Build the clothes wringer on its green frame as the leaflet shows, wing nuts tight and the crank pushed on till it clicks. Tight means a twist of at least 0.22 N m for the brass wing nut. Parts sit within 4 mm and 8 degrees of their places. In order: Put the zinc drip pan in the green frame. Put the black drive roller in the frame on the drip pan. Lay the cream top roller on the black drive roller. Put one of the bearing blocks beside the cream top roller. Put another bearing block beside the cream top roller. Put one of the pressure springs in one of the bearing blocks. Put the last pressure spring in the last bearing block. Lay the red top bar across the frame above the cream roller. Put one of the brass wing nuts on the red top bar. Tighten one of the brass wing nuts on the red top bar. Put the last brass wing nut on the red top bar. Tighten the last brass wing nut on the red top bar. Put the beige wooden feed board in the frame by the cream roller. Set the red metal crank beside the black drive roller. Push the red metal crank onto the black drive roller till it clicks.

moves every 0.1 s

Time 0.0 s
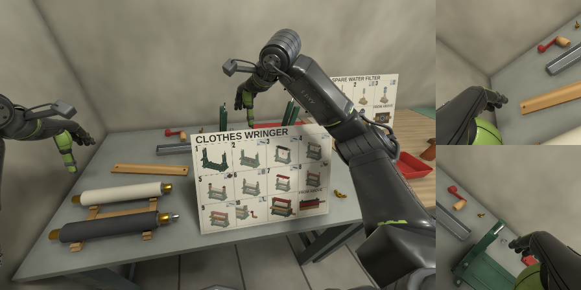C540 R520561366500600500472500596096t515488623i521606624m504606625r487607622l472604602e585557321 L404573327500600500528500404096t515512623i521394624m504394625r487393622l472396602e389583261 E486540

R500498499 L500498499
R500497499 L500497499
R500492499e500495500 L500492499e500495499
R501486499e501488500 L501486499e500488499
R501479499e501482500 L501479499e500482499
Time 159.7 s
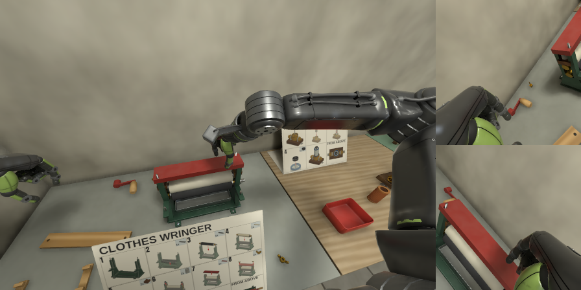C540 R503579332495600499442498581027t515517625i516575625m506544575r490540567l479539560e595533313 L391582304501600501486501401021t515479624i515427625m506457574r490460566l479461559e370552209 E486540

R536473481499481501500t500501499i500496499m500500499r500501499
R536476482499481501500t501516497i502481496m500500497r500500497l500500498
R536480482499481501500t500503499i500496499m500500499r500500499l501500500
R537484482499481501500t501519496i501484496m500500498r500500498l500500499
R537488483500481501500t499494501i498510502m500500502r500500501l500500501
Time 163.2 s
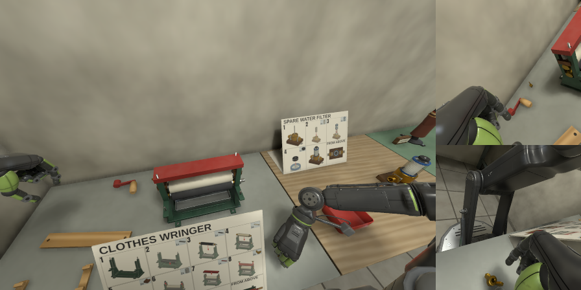C540 R557652293499600500438499421022t515521624i515572625m506544574r490540566l478539559e623559287 L391582305501600501486501401021t515479624i515427625m506457574r490460566l479461559e370552209 E486540

R501521499
R501519499
R500517499
R500513499
R500509499
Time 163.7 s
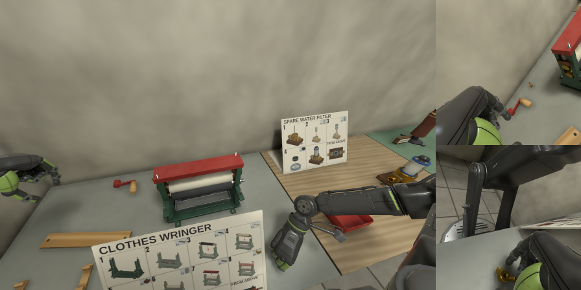C540 R557662293499600500438499421022t515521624i515572625m506544574r490540566l478539559e619563292 L391582304501600501486501401021t515479624i515427625m506457574r490460566l479461559e370552209 E486540

R501504499
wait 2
R501501499t500504500i500496500
R501499499
hold
Rt500504500i500495500
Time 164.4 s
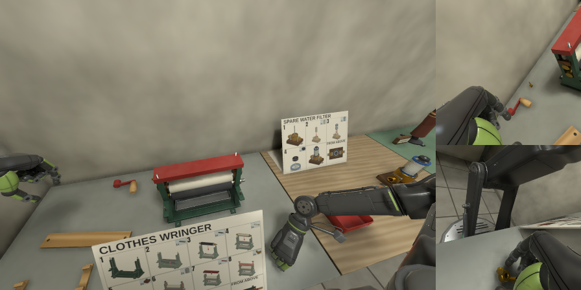C540 R557662293499600500438499421018t515523624i515570625m506543574r490540566l478539559e619563292 L391582305501600501486501401021t515479624i515427625m506457574r490460566l479461559e370552209 E486540

hold
Rt500503500i500495500
Rt500503501i500494500
Rt500503501i500494500
Rt500504500i501493500
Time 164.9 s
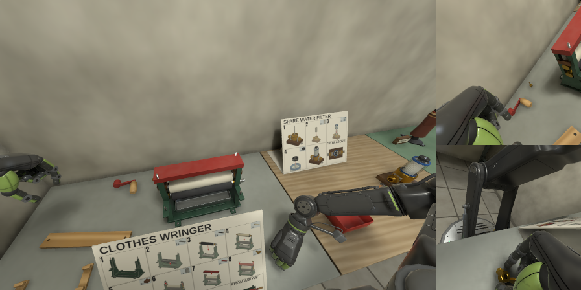C540 R557662293499600500438499421012t515527625i515566626m506543574r490540566l478539559e620563292 L391582305501600501486501401021t515479624i515427625m506457574r490460566l479461559e370552209 E486540

Rt500506500i501493500
Rt500506500i501493500
R501500500t500505500i501492500
Rt500503499i501494498
Rt501508497i502491496m500500498r500501498l501500499
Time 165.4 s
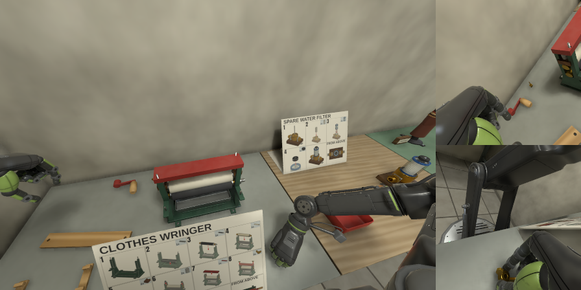C540 R557662293499600500438499421005t515532625i516560627m506544574r490540566l478539559e620563292 L391582305501600501486501401021t515479624i515427625m506457574r490460566l479461559e370552209 E486540

Rt501512496i502487495m500500497r500500497l501500497
Rt501513496m500500497
Rt501513496i502487496m500500497r500500497l501500497
Rm500500497r500500497
R501498500m500500497l501501498
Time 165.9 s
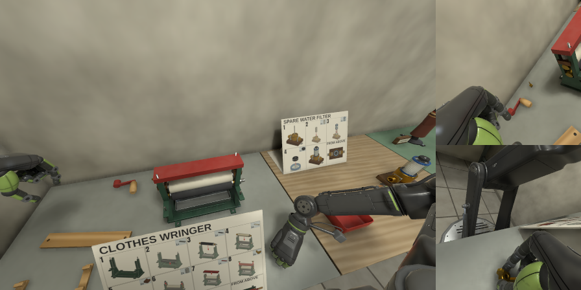C540 R557662293499600500438499421003t515533624i516558626m506544571r490540562l479539556e619563292 L391582305501600501486501401021t515479624i515427625m506457574r490460566l479461559e370552209 E486540

R501489500m500500497r500500497l500500498
R499477502500501500500t501510497i501489496m500500497l500500498
R495468510500504500500t501506498i500492497m500500497r500501497l500500498
R491462519501507500500t501505499i500494498r500501499l500501499
R487458526501510500500t502507498r500502500
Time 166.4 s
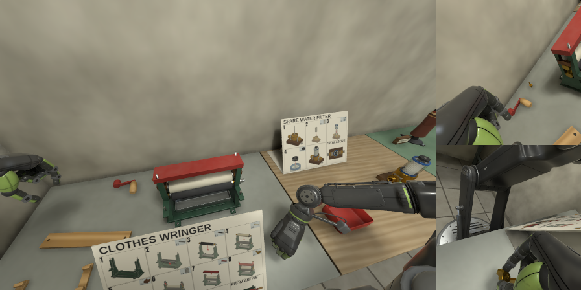C540 R555650297499600501434500425004t515532624i516558626m506544566r490540558l479540553e622560288 L391582304501600501486501401021t515479624i515427625m506457574r490460566l479461559e370552209 E486540

R485457529501513500500t502508498i501493498
R483457530500514500500t501507498i501494498
R483456530500514500500m500500501
R482456530501515500500l500500501
R482457529501515501500
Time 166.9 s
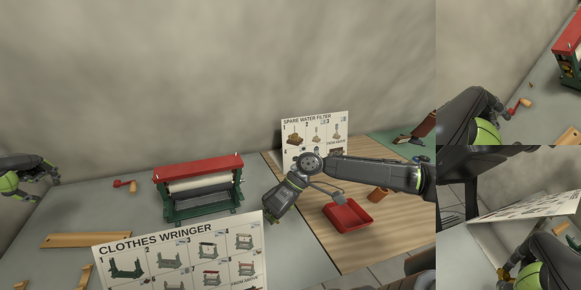C540 R545626313499600502417500444004t516532624i516559626m506544566r490542559l479540553e622555289 L391582304501600501486501401021t515479624i515427625m506457574r490460566l479461559e370552209 E486540

R481457529500514501500
R480457529500514500500e490489515
R479459530500514500500e487485518
R478460531500513500500e487487519
R478462532500511500500e483489522
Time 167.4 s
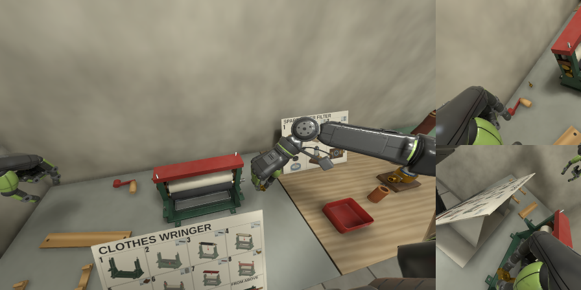C540 R534604329499600501406499467004t516532624i516559626m506544566r490542559l478540554e617549297 L391582304501600500486501401021t515479624i515427625m506457574r490460566l479461559e370552209 E486540

R477464533500508501500e478485525
R476468537500505501500e473486528
R475473539e468489530
R476483540e465493530
R480493539500499500500t500508498i501493498e465497527
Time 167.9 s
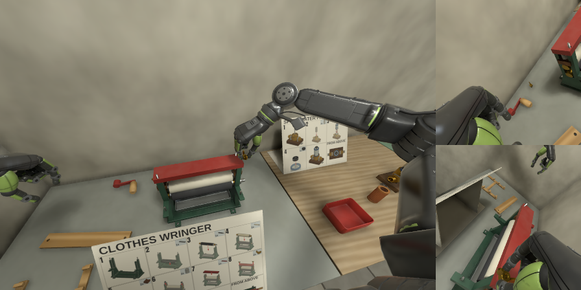C540 R521590347498600501403499475004t516532624i516559626m506544566r490542559l478540554e601543311 L391582304501600501486501401021t515479624i515427625m506457574r490460566l479461559e370552209 E486540

R486503533t500509498i501491498m500500499l500501499e471503521
R492509524t501510497i502490497m500501498r500501498e479505514
R497507512t501511497i502489496l500501498
Rt501509498m500501498r499501498
Rt501506499i500494498m500500499
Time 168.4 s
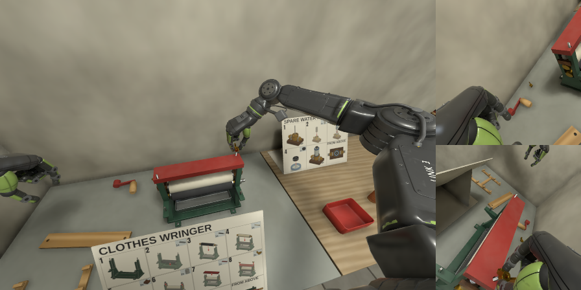C540 R515592360498600500403499474004t515532624i516558626m506545564r490543557l478541552e592544317 L391582304501600501486501401021t515479624i515427625m506457574r490460566l479461559e370552208 E486540

Rm500499501r500499501l501500501
Rm500499502l501499502
R501500499501500501500r500499502
R501500498503500501500
R501500497503500501500
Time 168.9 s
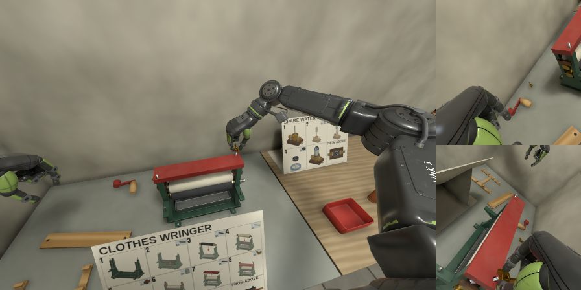C540 R515592360498600502403498474004t515532625i516559626m507544566r490542559l479541553e593544317 L391582304501600501486501401021t515479624i515427625m506457574r490460566l479461559e370552208 E486540

R501499496503500501500
hold
R501500499
R501503499
R501507499
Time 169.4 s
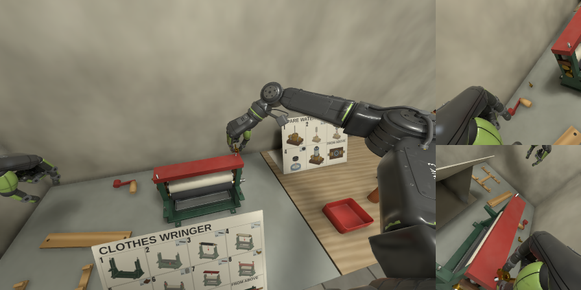C540 R515593359497600505403498474004t515532625i516559626m507544566r490542559l479541553e594544316 L391582304501600501486501401021t515479624i515427625m506457574r490460566l479461559e370552209 E486540

R501509499
R501508499
R501504499
hold
R501500499t501508498m500500501
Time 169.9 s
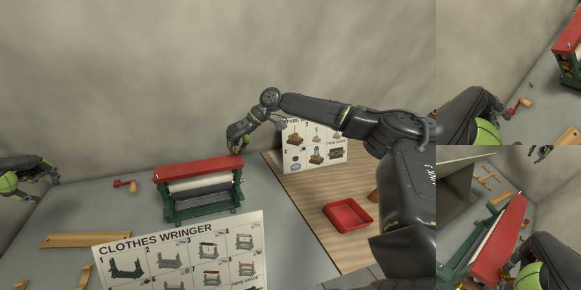C540 R515597359497600505403498474004t515532625i516559626m507544566r490542559l479541553e594546316 L391582304501600501486501401021t515479624i515427625m506457574r490460566l479461559e370552209 E486540

Rt501507498
R501499499t501505499i501496499
R502495500t500502500i500499500
R503492502t500499500i500501500m500500499
R504493502t500496500i500502500
R504495501t500494500i500503499
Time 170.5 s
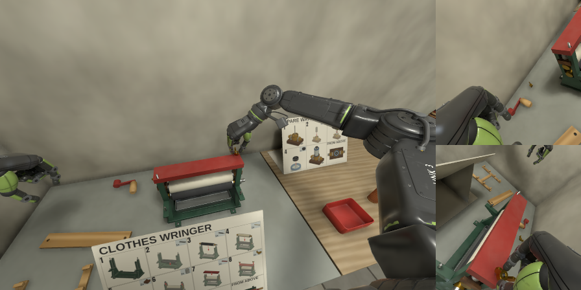C540 R516595360497600505403498474007t515531625i515563627m507544566r490542559l479541553e594546316 L391582304501600501486501401021t515479624i515427625m506457574r490460566l479461559e370552209 E486540

R505498500t500485500i500515499m500499503r500499503l500499502
Rt500475500i500529497m500499505r500498503l500499504
R504499499i500527498m500500504r500498504
R503499500i500513499m500500505r500499503l501500504
R503499501i500501501l501500502
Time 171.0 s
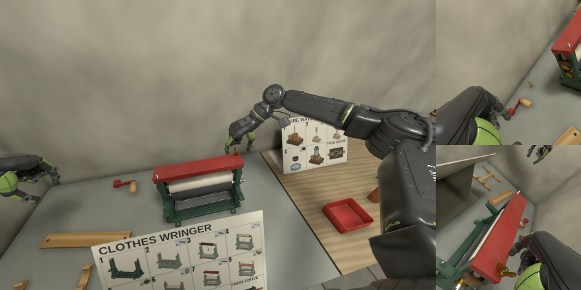C540 R517595361497600505403498474047t515505625i515592624m507543571r490539563l478539558e595546316 L391582304501600501486501401021t515479624i515427625m506457574r490460566l479461559e370552208 E486540

R502499503r500500502
R503499504m500500501l500500501
R504499504r500501501
R505498505r500501501
R505498505
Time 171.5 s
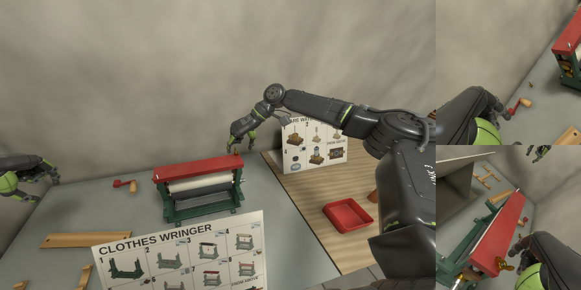C540 R519595363497600505403498474047t515504625i515590625m507543574r490540565l478539560e594546316 L391582304501600501486501401021t515479624i515427625m506457574r490460566l479461559e370552208 E486540

R505499504
R506499504
R507499503
R509499503e500498500
R513500504
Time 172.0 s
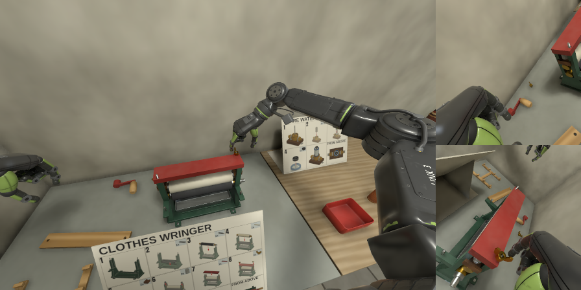C540 R522595366497600505403498474047t515504625i515590625m507543574r490540566l479539560e594546316 L391582304501600501486501401021t515479624i515427625m506457574r490460566l479461559e370552208 E486540

R516499503
R516500500
R515499497i500495501
R513499493i500494501
R511499490i500492501
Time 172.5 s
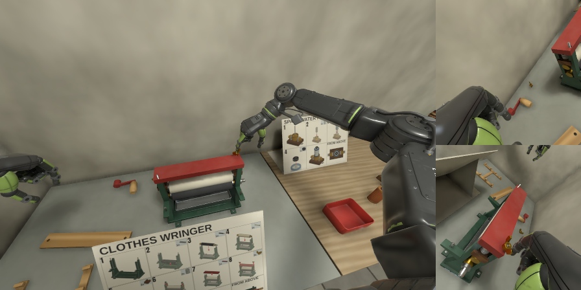C540 R529596366497600505403498474049t515504625i514593625m507543574r490540566l479539560e598547314 L391582304501600501486501401021t515479624i515427625m506457574r490460566l479461559e370552208 E486540

R507499486
R503499485i502495500
R498499486
R494498487
R490498490i502502500
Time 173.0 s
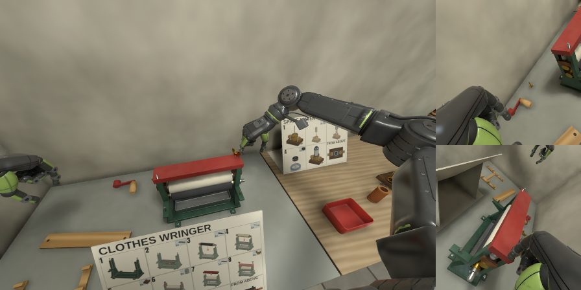C540 R529596360497600505403498474044t515504625i515583625m507543574r490540566l479539560e602547311 L391582304501600501486501401021t515479624i515427625m506457574r490460566l479461559e370552208 E486540

R488499494i501504500
R486499499i500506500
R487499502i500507500e490495507
R488499506i499507499e488495508
R491498509i499507499e489501508
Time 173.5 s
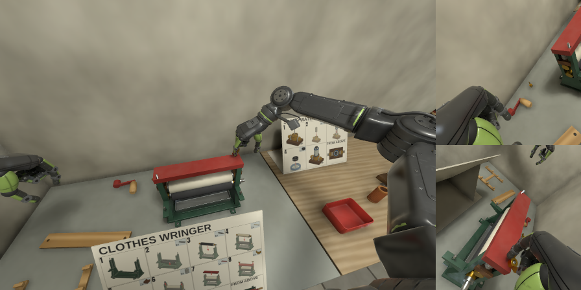C540 R523596360497600505404498474046t515504625i517586626m507543574r490540566l479539560e598545313 L391582304501600501486501401021t515479624i515427625m506457574r490460566l479461559e370552209 E486540

R495498511i498507499e489502508
R499498513
R504499512
R508499510i498500500
R511499508i498498500
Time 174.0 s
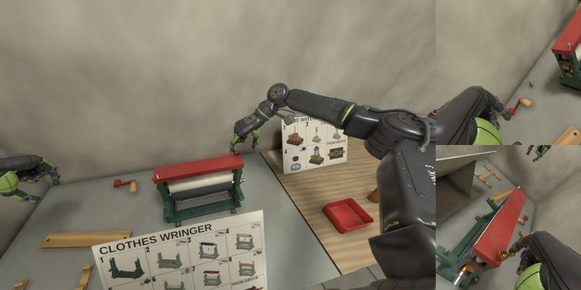C540 R523596366497600505404498474050t515504625i516595625m507543574r490540566l479539560e595546316 L391582304501600501486501401021t515479624i515427625m506457574r490460566l479461559e370552209 E486540

R513499505i498496500
R514499500i498494501
R514499497i499493501
R513499493i500492501
R511499489i501492501
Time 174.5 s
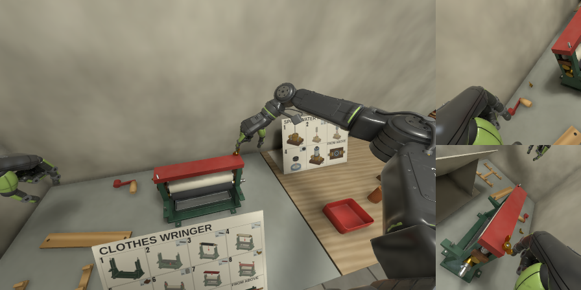C540 R528596367497600505403498474049t515504625i513594625m507543574r490540566l479539560e598547314 L391582304501600501486501401021t515479624i515427625m506457574r490460566l479461559e370552208 E486540

R507499486i502492501
R504499485
R499499485i503496500
R494499487i503500500
R490498490i502503500
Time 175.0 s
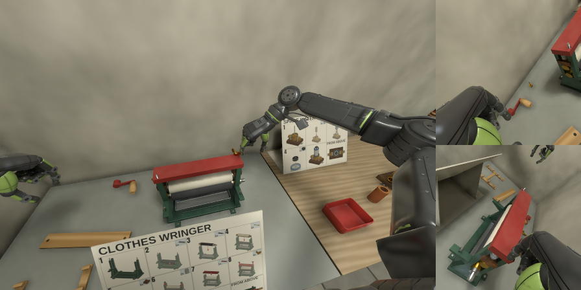C540 R529596360497600505403498474044t515504625i515582625m507543574r490540566l479539560e602547311 L391582304501600501486501401021t515479624i515427625m506457574r490460566l479461559e370552208 E486540

R487498494i501505500e495498504
R486499499i500507500e491496507
R486499503i499508500
R488499506
R491498508i498507499
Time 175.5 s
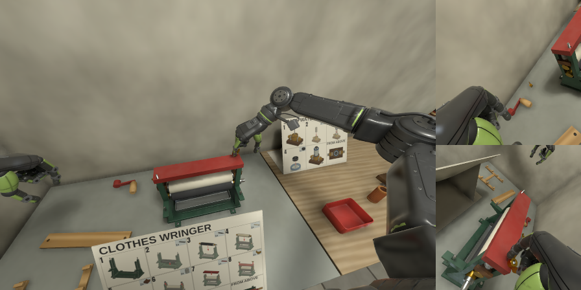C540 R523596360497600505404498474046t515504625i517587626m507543574r490540566l479539560e598546314 L391582304501600501486501401021t515479624i515427625m506457574r490460566l479461559e370552209 E486540

R496498511i498506499
R499499512
R504499512i498503499
R508499511
R511498508i498498500
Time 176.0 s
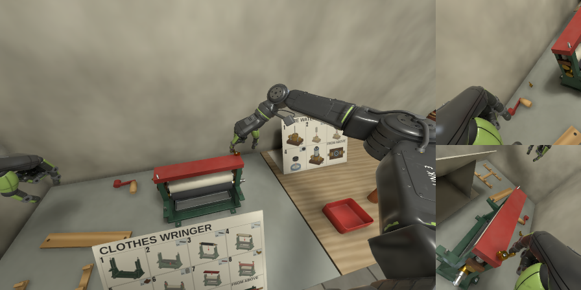C540 R523596366497600505404498474050t515504625i515595625m507543574r490540566l479539560e595547316 L391582304501600501486501401021t515479624i515427625m506457574r490460566l479461559e370552209 E486540

R512498505i498496501
R509499502i498494501
R505499500i499493501
Ri500492501
Ri501492501
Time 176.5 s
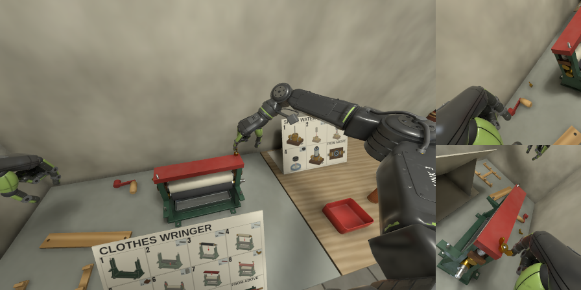C540 R526596367497600505403498474049t515504625i513593625m507543574r490540566l479539560e595547316 L391582304501600501486501401021t515479624i515427625m506457574r490460566l479461559e370552208 E486540

Ri501493500
Ri502494500
Ri502495500
hold
R504499498
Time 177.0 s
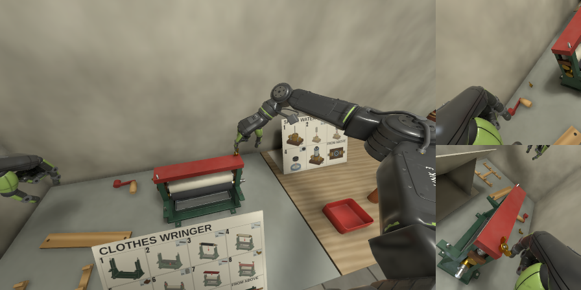C540 R526596367497600505403498474047t515504625i515588625m507543574r490540566l479539560e595547316 L391582304501600501486501401021t515479624i515427625m506457574r490460566l479461559e370552208 E486540

R509499496
R512499494
R512499491
R509499488
R505498487i501498501
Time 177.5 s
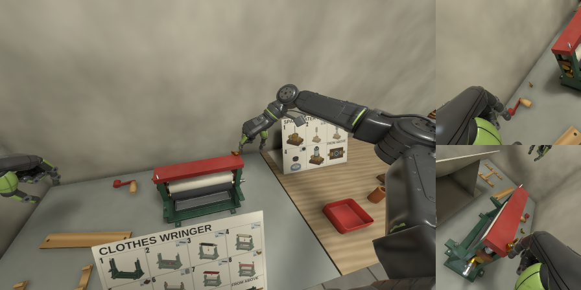C540 R530596365497600505403498474046t515504625i515587625m507543574r490540566l479539560e600548312 L391582304501600501486501401021t515479624i515427625m506457574r490460566l479461559e370552208 E486540

R500498486i501500501e506497495
R495499487i501502501
R491499489i501504500
R489499492i501506500
R487499496i500507499
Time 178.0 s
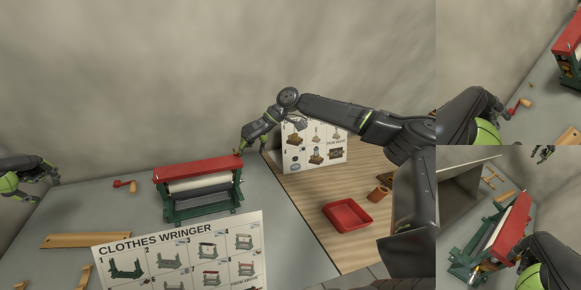C540 R528596359497600505403498474044t515504625i516584626m507543574r490540566l479539560e602547311 L391582304501600501486501401021t515479624i515427625m506457574r490460566l479461559e370552209 E486540

R486499500i499508499
R487499504i499507499
R489498507i499507499
R492498509i499507499
R496498512i498506499
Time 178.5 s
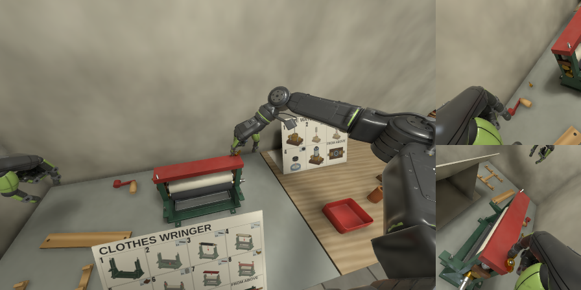C540 R522597361497600505404498474048t515504625i516590625m507543574r490540566l479539560e597547315 L391582304501600501486501401021t515479624i515427625m506457574r490460566l479461559e370552209 E486540

R501498513
R506499512i498501499
R509499509i498498500
R512499506i498496500
R514499503i499494501
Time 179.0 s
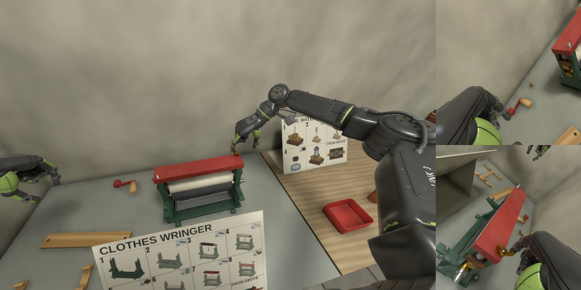C540 R524596367497600505404498474050t515504625i514596624m507543574r490540566l479539560e595548316 L391582304501600501486501401021t515479624i515427625m506457574r490460566l479461559e370552208 E486540

R515499499i499493501e506498496
R514498495i500492501
R512498491i501491501
R509499488i502492501
R506499485i502493501
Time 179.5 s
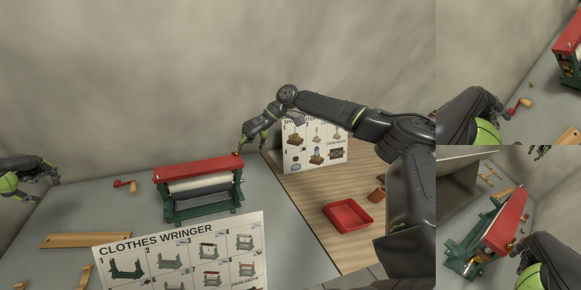C540 R530596365497600505403498474047t515504625i513589625m507543574r490540566l479539560e600547313 L391582304501600501486501401021t515479624i515427625m506457574r490460566l479461559e370552208 E486540

R501499485
R496499486i502499500
R492499488
R489499492i501505500
R487498496i501507500
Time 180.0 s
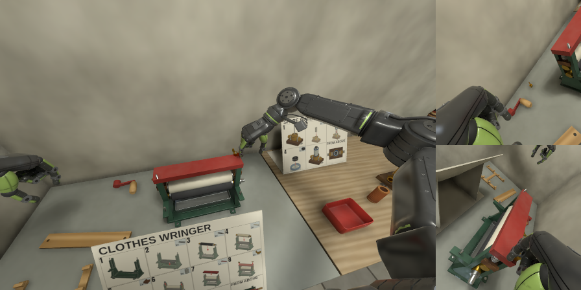C540 R528597359497600505403498474043t515504625i516581625m507543574r490540566l479539560e602547311 L391582304501600501486501401021t515479624i515427625m506457574r490460566l479461559e370552209 E486540

R485499500i500509500
R486499505i499509500
R489498508i498508499
R493498509i498507499
R497499511i498506499e489497507
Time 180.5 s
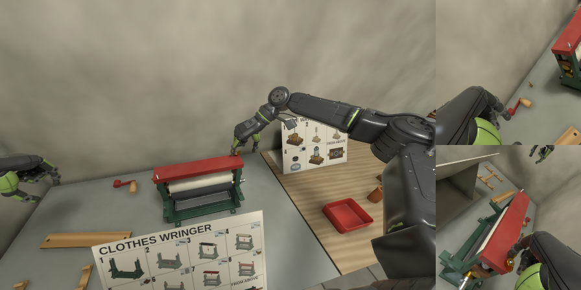C540 R522597361497600505404498474048t515504625i516590626m507543574r490540566l479539560e597547314 L391582304501600501486501401021t515479624i515427625m506457574r490460566l479461559e370552209 E486540

R501499512i498504499e491499506
R505498512i498501499e493501505
R509498510i498498500
R513499506i498496500
R514497502i498495501
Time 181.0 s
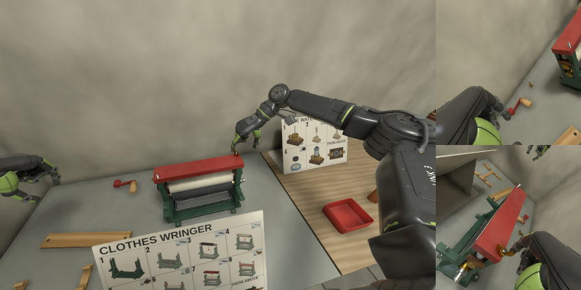C540 R524596367497600505404498474050t515504625i515596624m507543574r490540566l479539560e595547316 L391582304501600501486501401021t515479624i515427625m506457574r490460566l479461559e370552209 E486540

R514498499i499493501
R512498496i500492501
R511499493i501490501
R510499492i502489501
R509499492i503488502
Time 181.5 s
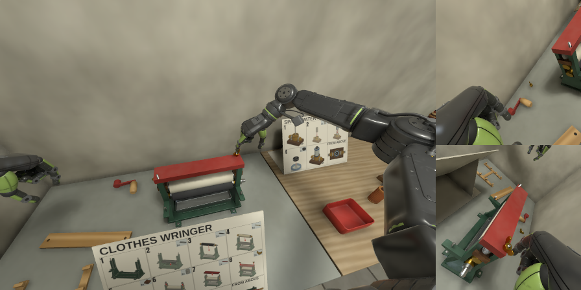C540 R529596366497600505403498474050t515504625i511596624m507543574r490540566l479539560e599547313 L391582304501600501486501401021t515479624i515427625m506457574r490460566l479461559e370552208 E486540

R508499491i504486502
Ri505485502
R507499492i506483502
Ri506481502
R506499493i507480502
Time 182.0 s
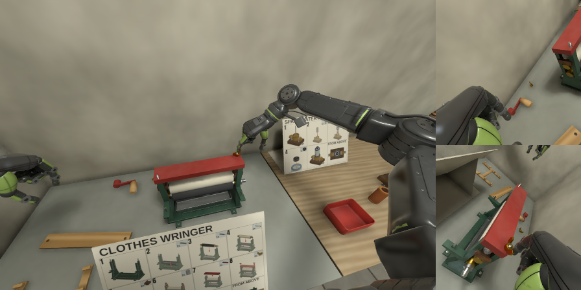C540 R530596364497600506403498476050t515504625i511596624m507543574r490540566l479539560e601547311 L391582303501600501486501401021t515479624i515427625m506457574r490460566l479461559e371552207 E486540

Ri507479501
Ri508478501
Ri508478501
Ri508478501
hold
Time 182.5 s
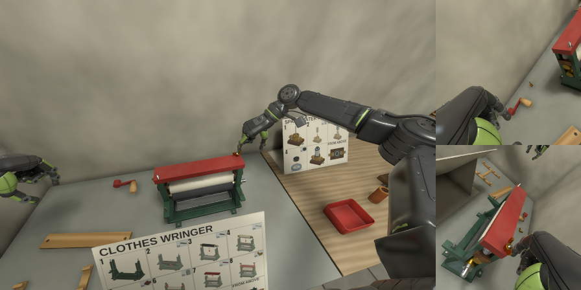C540 R530596364496600506403498477048t515504625i512592624m507543574r490540566l479539560e602547311 L391582303501600501486501401021t515479624i515427625m506457574r490460566l479461559e371552207 E486540

Ri508478501
Ri508478500
Ri508479500
hold
hold
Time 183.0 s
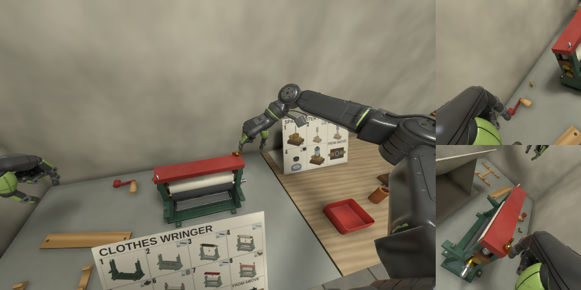C540 R530595364496600506403497477046t515504625i514587625m507543574r490540566l479539560e602547311 L391582303501600501486501401021t515479624i515427625m506457574r490460566l479461559e371552207 E486540

R504501497i507482500
R501500501i507483500
R498492503i501502501
R497484504i497515501
R498477502i496516500e494489503
